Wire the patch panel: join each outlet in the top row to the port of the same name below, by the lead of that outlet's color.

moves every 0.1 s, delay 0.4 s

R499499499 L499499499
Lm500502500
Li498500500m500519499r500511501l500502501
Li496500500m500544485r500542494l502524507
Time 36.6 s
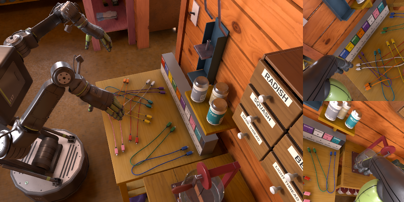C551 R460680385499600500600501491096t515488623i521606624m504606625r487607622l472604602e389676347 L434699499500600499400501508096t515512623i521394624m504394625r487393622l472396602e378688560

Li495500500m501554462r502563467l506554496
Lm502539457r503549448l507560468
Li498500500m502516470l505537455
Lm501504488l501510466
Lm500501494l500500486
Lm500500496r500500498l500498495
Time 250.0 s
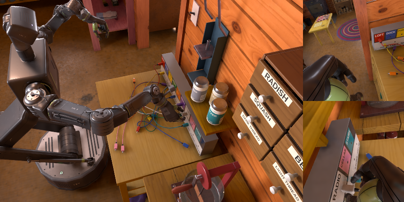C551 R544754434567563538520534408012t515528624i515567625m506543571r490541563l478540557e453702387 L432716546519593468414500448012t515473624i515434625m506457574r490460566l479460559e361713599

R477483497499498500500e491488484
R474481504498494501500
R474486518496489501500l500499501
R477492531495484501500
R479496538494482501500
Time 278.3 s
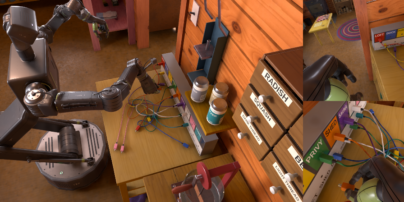C551 R514764486542580543531532410001t517536624i517560625m507545563r490543556l478542551e459704418 L432716546519593468414500448012t515473624i515434625m506457574r490460566l479460559e361713599

R504500501501501499500
hold
hold
hold
R502499500500500499500
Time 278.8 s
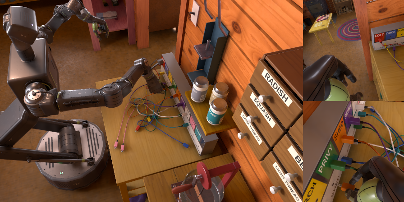C551 R522766488548578541524534409001t516536624i516560625m507545563r490543556l478542551e458707426 L432716546519593468414500448012t515473624i515434625m506457574r490460566l479460559e361713599

R505500501501499498500
R505500501
R504499500
R503499501
R503499501
R503499500
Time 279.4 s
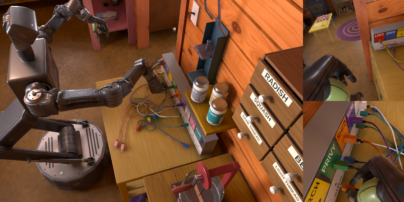C551 R523766489548577542525534409001t516536624i516560625m507545563r490543556l478542551e458708427 L432716546519593468414500448012t515473624i515434625m506457574r490460566l479460559e361713599

R503499500
R504498500
R504498500
hold
R502499500
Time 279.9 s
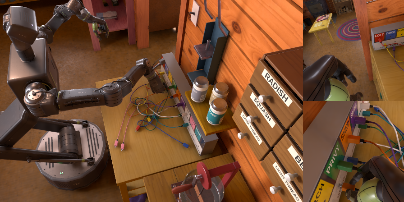C551 R526766489549576542525534409001t516537624i516560625m507545563r490543556l478542551e458708429 L432716546519593468414500448012t515473624i515434625m506457574r490460566l479460559e361713599

hold
hold
R504499502500501500500t504530486i506469485
R506499503
R507499504500501500500i506468484
R508499505t506530486
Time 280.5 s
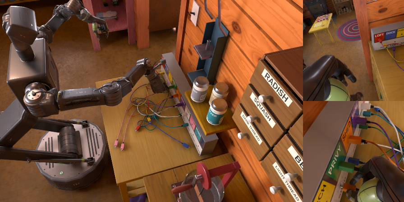C551 R526766489549577542525534409001t515537623i516560625m507545563r490543556l478542551e458709430 L432716546520593468414500448012t515473624i515434625m506457574r490460566l479460559e361713599

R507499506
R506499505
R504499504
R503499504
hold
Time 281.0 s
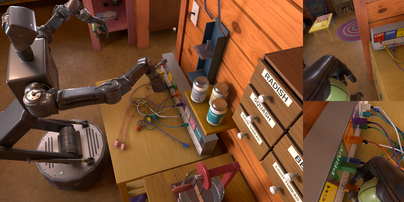C551 R528766490549577540522534409000t510538623i516560625m507545563r490543556l478542551e457709433 L432716546520593468414500448012t515473624i515434625m506457574r490460566l479460559e361713599

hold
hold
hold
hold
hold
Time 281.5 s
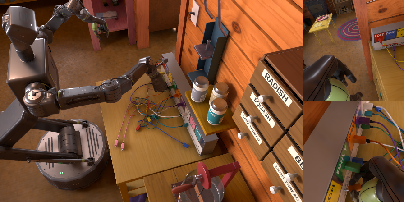C551 R529766491549577541522534409000t505539622i517559625m507545563r490543556l478542551e456709435 L432716546520593468414500448012t515473624i515434625m506457574r490460566l479460559e361713599

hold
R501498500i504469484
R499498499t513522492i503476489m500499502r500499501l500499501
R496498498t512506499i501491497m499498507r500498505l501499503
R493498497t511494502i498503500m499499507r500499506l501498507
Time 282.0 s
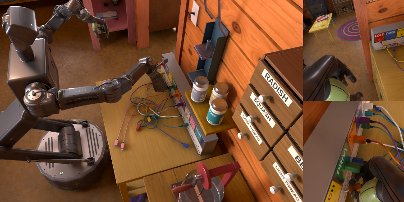C551 R529766491550577541522534409000t504539622i517558625m507545563r490543556l478542551e457710435 L432716546520593468414500448012t515473624i515434625m506457574r490460566l479460559e361713599

R494498497t510493502i497505500m500500506r500499504
Rt507494501i497504500m500500502r500500502
Rm500500502r500500502l500500502
Rt500499500m500500502r500500502l500500502
Rm500500502r500500502
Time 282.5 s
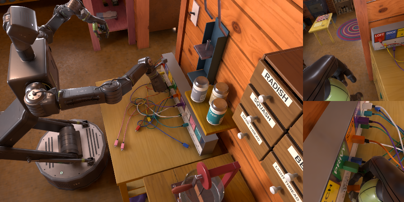C551 R528766491549577541523534409002t510535624i517560625m506543569r490541560l479540554e457709432 L432716546519593467414500448012t515473624i515434625m506457574r490460566l479460559e361713599

Rm500500502r500500502
Rt499501500i499499500r500499501
Rr500499501
R499499499499500500500t500496500i499504500r500499501
R497499500497500500500
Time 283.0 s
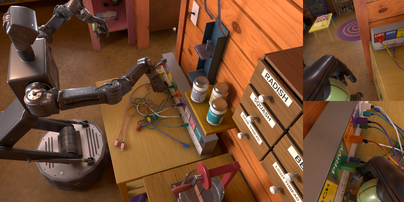C551 R527766490549577541523534409009t516530624i515564626m506544573r490541564l478539559e457709432 L432716546519593468414500448012t515473624i515434625m506457574r490460566l479460559e361713599

R495501500495500499500i499505499
R491504501490500496500i500502500
R487506502485501495500i501500500
R485507503483501495500
R487506502485500495500i500499500
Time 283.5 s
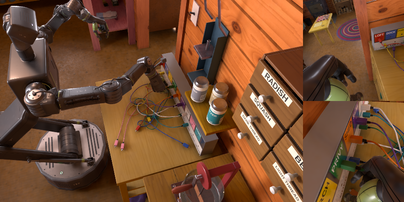C551 R526766491549578539523531408014t515527624i515567626m506544574r490540566l478539559e457709433 L432716546519593468414500448012t515473624i515434625m506457574r490460566l479460559e361713599

R491504501489500496500
R494501500494500498500
R497500500497500499500
R499499499
hold
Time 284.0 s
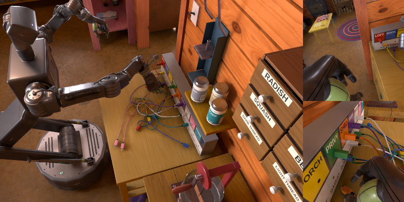C551 R521770491556581518524504403015t515527624i515568625m506544574r490540566l478539559e454710442 L432716546519593468414500448012t515473624i515434625m506457574r490460566l479460559e361713599

hold
R500500500
R501502500e499509502
R503507502500502500500e495517508
R505510503501503500500e493518514
R504507503e494514510
